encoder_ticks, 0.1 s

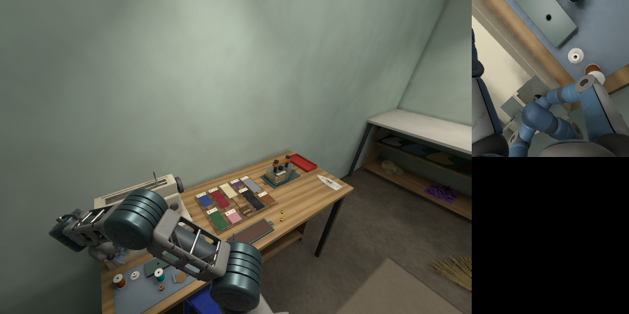R joints -5 -48 46 78 27 53 -66, 587 325 104, 22 -16 -96, -9 98 -19, 82, tips 0 -125 137, 6 0 145, 0 -24 99, -11 0 149. Torso joints 590. Base. Camera 20 123 803, 75 -38 -54, -45 -89 0
1991,1498,2568,2932,2359,2656,1302,82,0,-125,137,6,0,145,0,-24,99,-11,0,149,590,0,0,2048

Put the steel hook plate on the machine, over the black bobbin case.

1972,1538,2607,2884,2366,2653,1274,82,0,-126,136,-3,0,138,0,-24,99,6,0,137,590,0,0,2048
